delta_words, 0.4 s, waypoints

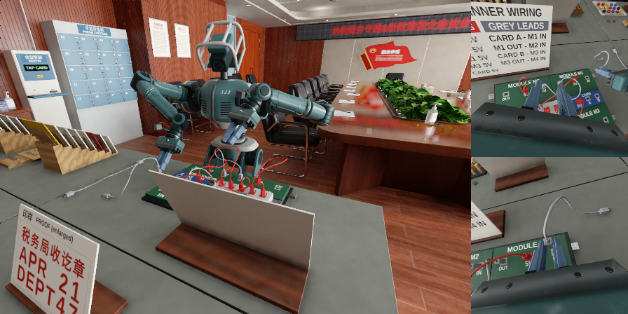R -304 378 815, -32 71 -63, -89 0 45, 15. L -26 244 743, -56 70 -46, -63 0 78, 30. Base. Camera 512, 0 38 92, 100 1 0

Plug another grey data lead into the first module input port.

R down 58 away 1 tipaway 0 close 15 L right 0 B500500500
